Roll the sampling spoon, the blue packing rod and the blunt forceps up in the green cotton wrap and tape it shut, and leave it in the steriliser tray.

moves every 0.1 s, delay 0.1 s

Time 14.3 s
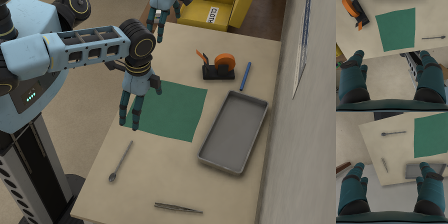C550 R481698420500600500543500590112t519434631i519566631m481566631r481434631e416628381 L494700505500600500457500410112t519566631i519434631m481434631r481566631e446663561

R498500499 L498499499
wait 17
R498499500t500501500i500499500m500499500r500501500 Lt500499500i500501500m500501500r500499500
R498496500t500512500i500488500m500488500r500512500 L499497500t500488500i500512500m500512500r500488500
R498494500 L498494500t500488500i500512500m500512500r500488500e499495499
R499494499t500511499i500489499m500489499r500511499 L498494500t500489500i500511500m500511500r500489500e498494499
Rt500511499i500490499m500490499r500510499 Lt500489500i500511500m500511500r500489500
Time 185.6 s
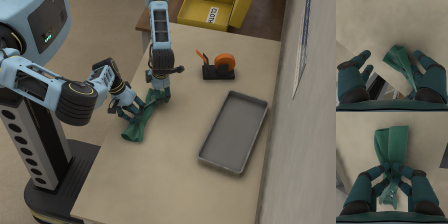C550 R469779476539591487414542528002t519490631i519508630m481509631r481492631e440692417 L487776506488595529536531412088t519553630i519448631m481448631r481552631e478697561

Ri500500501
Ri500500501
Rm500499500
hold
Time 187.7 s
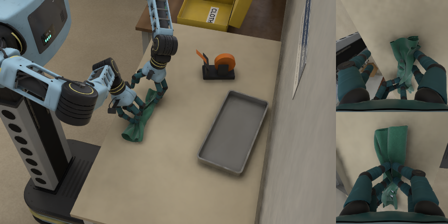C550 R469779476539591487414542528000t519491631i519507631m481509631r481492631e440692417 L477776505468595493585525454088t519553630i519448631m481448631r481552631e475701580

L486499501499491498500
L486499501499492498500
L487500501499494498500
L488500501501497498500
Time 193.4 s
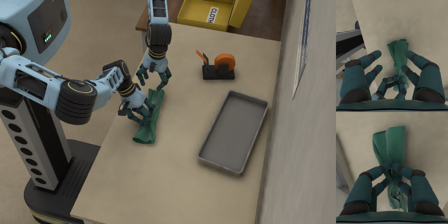C550 R478778473539591487414542528000t519492631i519507630m481508631r481493631e440690416 L485765507488599499595511471055t519537631i519465631m481466631r481534631e476693581

L515489504
L508493503502499496500
hold
L500499500501500499500
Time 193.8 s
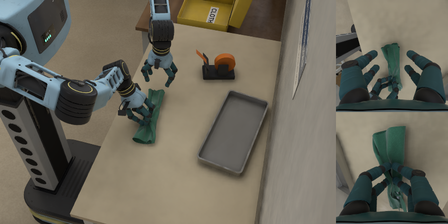C550 R478778473539591487414542528000t519492631i519507630m481508631r481493631e440690416 L489762508493600501596507473060t519538631i519462631m481463631r481538631e477691581

hold
hold
hold
hold
hold
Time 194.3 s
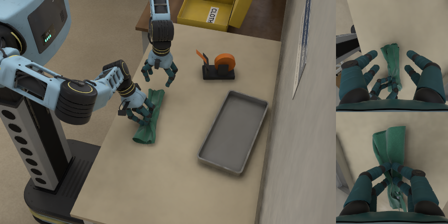C550 R478778473539591487414542528000t519492631i519507630m481508631r481493631e440690416 L489763508493600502596507473060t519538631i519462631m481463631r481538631e477691580

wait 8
L508485509500498500500t500491500i500510500m500510500r500490500
L518472518500496499500t500488500i500512500m500512500r500488500
L530468528500493498500t500488500i500512500m500512500r500488500
L537473535500490498500t500489500i500511500m500511500r500489500
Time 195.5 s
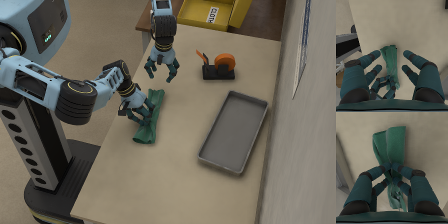C550 R478778473539591487414542528000t519492631i519507630m481508631r481493631e440690416 L492758511494600502597506475042t519529631i519470631m481471631r481529631e476690582

L544480541500488498500t500492498i500512497m500512497r500488497
L548483544500488497500t500496500i500504500m500504500r500497500
L550484546500488497500t500492498i500511497m500511497r500490497e492491519
L551483547500487496500t500484494i500522491m500522491r500478491e493490516
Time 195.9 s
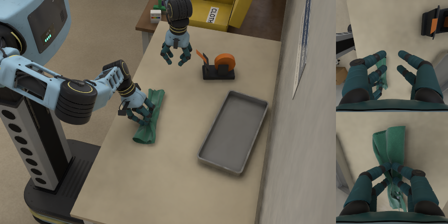C550 R478778473539591487414542528000t519492631i519507630m481508631r481493631e440690416 L506751524496600501599504487023t519520631i519481630m481481630r481520630e474687590

L551483547500487497500t500497499i500505499m500505499r500495499
L548484545500488497500t500507502i500491503m500491503r500508503
L535488533500491497500r500513505
Lt500506502i500491503
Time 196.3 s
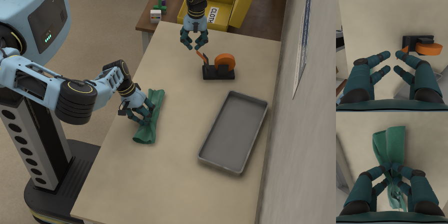C550 R478778474539591487414542528000t519492631i519507630m481508631r481493631e440690416 L523746540499600499600501502018t519518630i519484630m481484630r481516630e471684595

hold
hold
hold
hold
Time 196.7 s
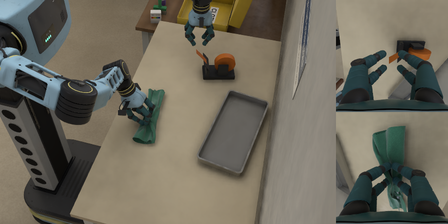C550 R478778473539591487414542528000t519492631i519507630m481508631r481493631e440690416 L525745542500600500600500504023t519520631i519480631m481480631r481520631e471683596

hold
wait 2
L498499498
hold
hold
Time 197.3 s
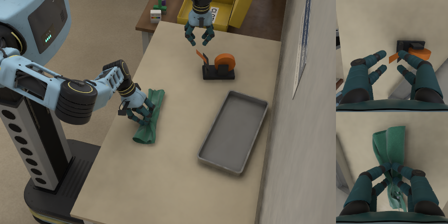C550 R478778474539591487414542528000t519492631i519507630m481508631r481493631e440690416 L525745542500600500600500504023t519520631i519480631m481480631r481520631e471683596

hold
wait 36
L499508499500502500500
L499517499500504500500
L499522499
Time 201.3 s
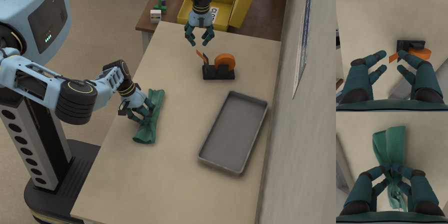C550 R478778473539591487414542528000t519492631i519507630m481508631r481493631e440690416 L525746541500600500600500503023t519520631i519480631m481480631r481520631e471683596

L499521499
L499518499
L498515499
L499511499
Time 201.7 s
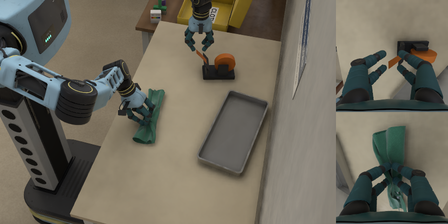C550 R478778474539591487414542528000t519492631i519507630m481508631r481493631e440690416 L526753541500600500600500500023t519520631i519480631m481480631r481520631e471686595

L500507499
hold
hold
L499500500
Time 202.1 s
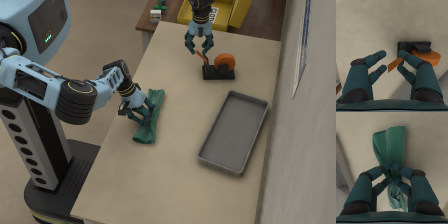C550 R478778473539591487414542528000t519492631i519507630m481508631r481493631e440690416 L526756541500600500600500500023t519520631i519480631m481480631r481520631e472687594

Lt500495500i500504500m500504500r500496500
hold
Lt500495500i500504500m500504500r500496500
Lt500495500i500504500m500504500r500496500
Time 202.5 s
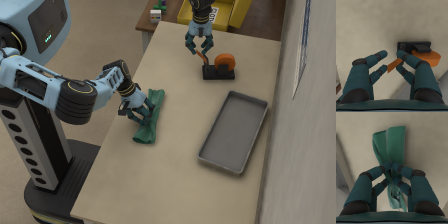C550 R478778473539591487414542528000t519492631i519507630m481508631r481493631e440690416 L526756541500600500600500500015t519515631i519484631m481484631r481516631e472687594

Lt500495500i500504500m500504500r500496500
Lt500495500i500504500m500504500r500496500
Lt500495500i500504500m500504500r500496500
Lt500495500i500504500m500504500r500496500
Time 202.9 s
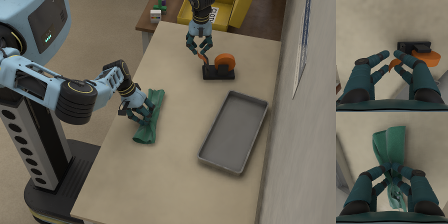C550 R478778473539591487414542528000t519492631i519507630m481508631r481493631e440690416 L526756541500600500600500500006t519510631i519488631m481487631r481513631e472687594

Lt500495500i500504500m500504500r500496500
Lt500495500i500504500m500504500r500496500
Lt500495500i500504500m500504500r500496500
Lt500495500i500505500m500504500r500496500
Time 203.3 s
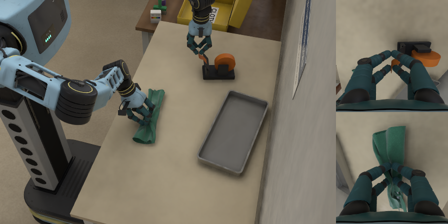C550 R478778473539591487414542528000t519492631i519507630m481508631r481493631e440690416 L526756541500600500600500500000t519505632i519491631m481492631r481508631e472687594

Li500506499m500505500r500495500
Li500507499m500506500r500494500
Li500508498m500507499r500493499
Li500509498m500508498r500492498
Lt500489495i500515493m500515493r500485493
Lt500479488i500529482m500530481r500470481
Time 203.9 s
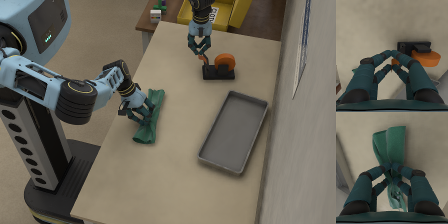C550 R478778473539591487414542528000t519492631i519507630m481508631r481493631e440690416 L526756541500600500600500500000t519504633i519492633m481492633r481508633e472687594

Lt500470479i500541467m500542466r500458466
Lt500468476i500543462m500544461r500456461
L500500500
L503501500t499470477i500543462
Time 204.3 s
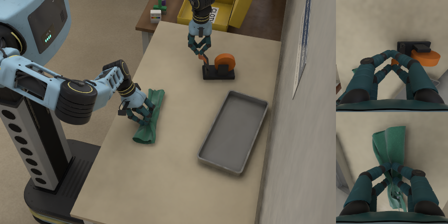C550 R478778473539591487414542528000t519492631i519507630m481508631r481493631e440690416 L526756541500600500600500500000t519502632i519493633m481494632r481507633e472687594

L508500499
L511500499
L511499499t500470477
L509500499
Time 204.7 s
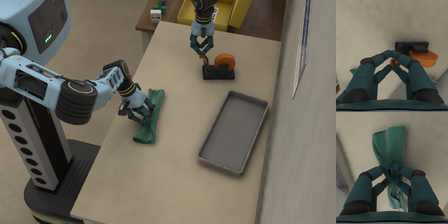C550 R478778473539591487414541528000t519492631i519507630m481508631r481493631e440690416 L529756541500600500600500500000t518502631i519493633m481494632r481507633e472687593

L509500499
L510501499
L511501499
L511501499
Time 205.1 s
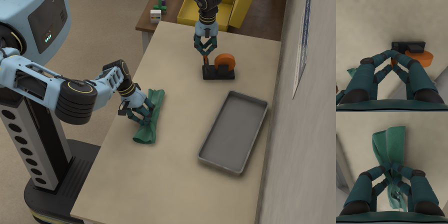C550 R478778473539591487414542528000t519492631i519507630m481508631r481493631e440690416 L532756541500600500600500500000t519502631i519493633m481494632r481507633e474688590

L510500499
L510499500
L510499500
L510498499
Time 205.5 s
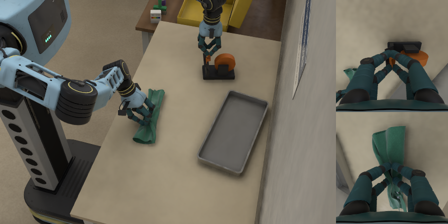C550 R478778473539591487414542528000t519492631i519507630m481508631r481493631e440690416 L536757541500600500600500500000t519502631i519493633m481494632r481507633e475688587

L510497499
L510496499
L510496499
L510495500
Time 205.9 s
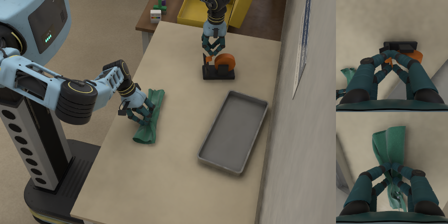C550 R478778473539591487414542528000t519492631i519507630m481508631r481493631e440690416 L540756541500600500600500500000t519502631i519493633m481494632r481507633e476689584

L509492499
L508488499
L506484499
L505481500
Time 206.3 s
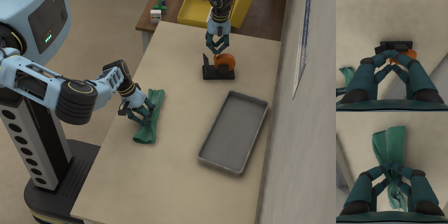C550 R478778473539591487414542528000t519492631i519507630m481508631r481493631e440690416 L543754541500600500600500500000t519502631i519493633m481494632r481507633e477688581

L504481500
hold
hold
hold
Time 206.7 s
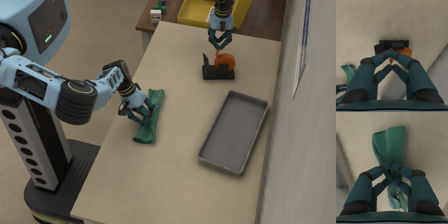C550 R478778473539591487414542528000t519492631i519507630m481508631r481493631e440690416 L545749541500600500600500500000t519502631i519493633m481494632r481507633e478686579

hold
hold
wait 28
L498488500
L498477499
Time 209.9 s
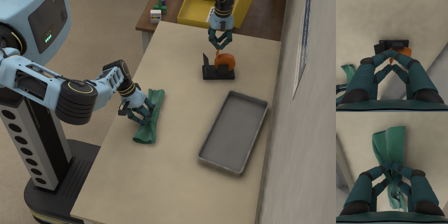C550 R478778473539591487414542528000t519492631i519507631m481508631r481493631e440690416 L545748541500600500600500500000t519502631i519493633m481494632r481507633e478686579

L497469498
L494468496500501500500
L485476489499502500500
L474486479497503499500
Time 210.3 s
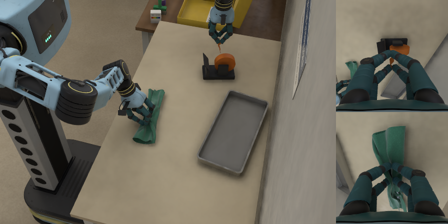C550 R478778473539591487414542528000t519492631i519507631m481508631r481493631e440690416 L544740541500600500600500500000t519502631i519493633m481494632r481507633e477683580

L462497470496504498500
L455504464495505497500e494501519
L450508460494505497500e494503517
L448511458494505498500e496503511
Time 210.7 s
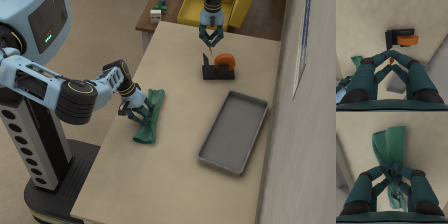C550 R478778473539591487414542528000t519492631i519507631m481508631r481493631e440690416 L534739531503600496600496495000t519502631i519493633m481494632r481507633e476682585

L448513458493506498500
L449515459493506499500
L453516462494505499500
L457517465494505499500
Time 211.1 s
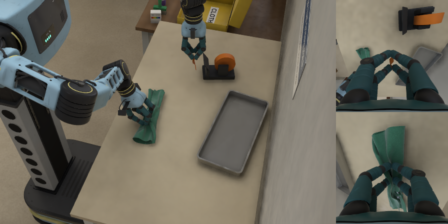C550 R478778473539591487414542528000t519492631i519507631m481508631r481493631e440690416 L519743518506599489599493490000t519502631i519493633m481494632r481507633e474683589

L462517469495504499500
L465518472495504498500
L467519474496503498500
L468520475496503498500
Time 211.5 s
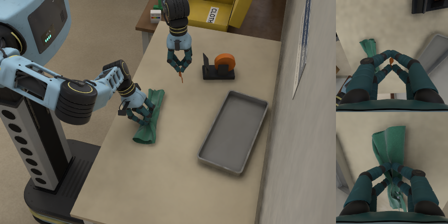C550 R478778473539591487414542528000t519492631i519507631m481508631r481493631e440690416 L507748508508598484599490486000t519502631i519493633m481494632r481507633e474686588

L469521475496503499500
L470521475496504499500
L470522476496504499500
L471520477496503499500
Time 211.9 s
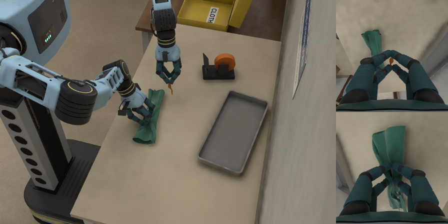C550 R478778473539591487414542528000t519492631i519507631m481508631r481493631e440690416 L497756499509597479598488483000t519502631i519493633m481494632r481507633e476690584

L478515483497502499500
hold
hold
hold
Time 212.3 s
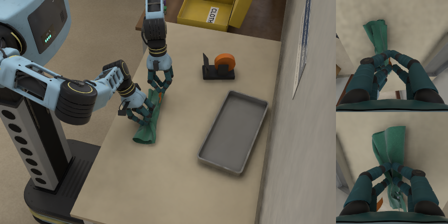C550 R478778473539591487414542528000t519492631i519507631m481508631r481493631e440690416 L492760495509597477597487481000t519502631i519493633m481494632r481507633e476692582

hold
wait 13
L502503497e502498494
L505507493
L507511489
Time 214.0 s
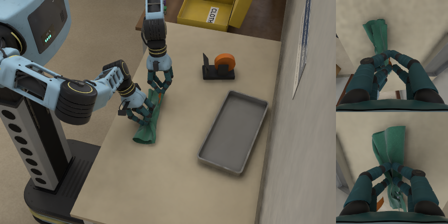C550 R478778473539591487414542528000t519492631i519507631m481508631r481493631e440690416 L492760495509597477597487481000t519502631i519493633m481494632r481507633e476692582

L507512488
L505511490
L501510494
L498509497
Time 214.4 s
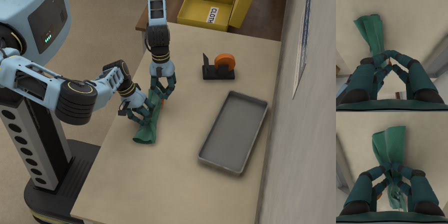C550 R478778473539591487414542528000t519492631i519507631m481508631r481493631e440690416 L495765491509597477597487481000t519502631i519493633m481494632r481507633e477694577

L496509498
L493507500
L490504501
L487502503
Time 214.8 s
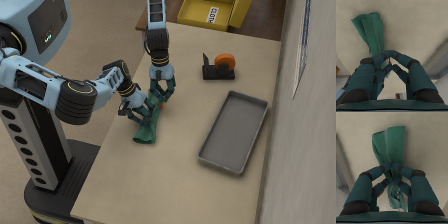C550 R478778473539591487414542528000t519492631i519507631m481508631r481493631e440690416 L493767491509597477597487481000t519502631i519493633m481494632r481507633e477695577

L485501504
L484502504
L483504504
L483505504
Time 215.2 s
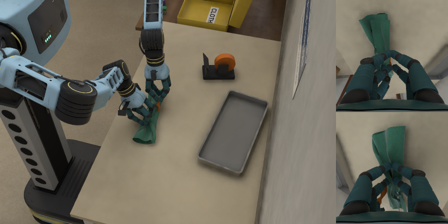C550 R478778473539591487414542528000t519492631i519507631m481508631r481493631e440690416 L489768492509597477597486481000t519502631i519493633m481494632r481507633e476696579

L483505504
L487504503
hold
L496501501
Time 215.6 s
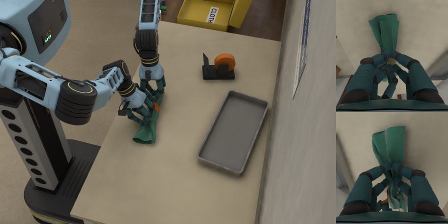C550 R478778473539591487414542528000t519492631i519507631m481508631r481493631e440690416 L485769493509597477597486481000t519502631i519493633m481494632r481507633e476696580

hold
hold
hold
hold
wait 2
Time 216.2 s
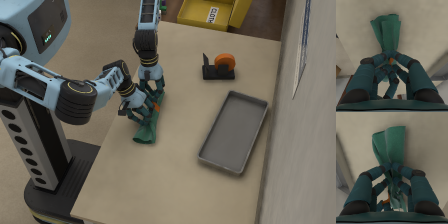C550 R478778473539591487414542528000t519492631i519507631m481508631r481493631e440690416 L484769493509597477597487481000t519502631i519493633m481494632r481507633e476697580

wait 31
L495503501
L491507503501501501500
L488510504501501502500
L487511505501501503500
L489510504502501504500
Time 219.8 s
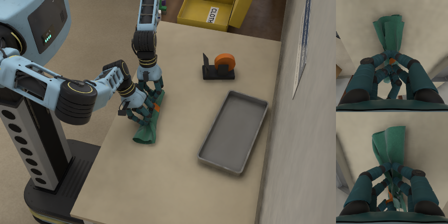C550 R478778473539591487414542528000t519492631i519507631m481508631r481493631e440690416 L483771494508597477597488481000t519502631i519493633m481494632r481507633e476697580

L490510503503501505500
L492509503504501505500
L492509502504501505500
L494508501504501505500
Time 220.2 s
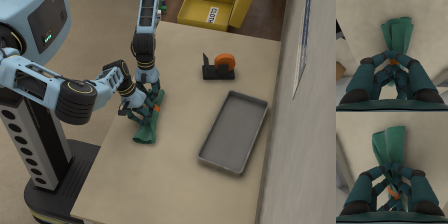C550 R478778473539591487414542528000t519492631i519507631m481508631r481493631e440690416 L479775495502598480598493479000t519502631i519493633m481494632r481507633e476699579

L496507501504501506500
L498507500504501506500
L499506500504501506500
L499506500503501505500
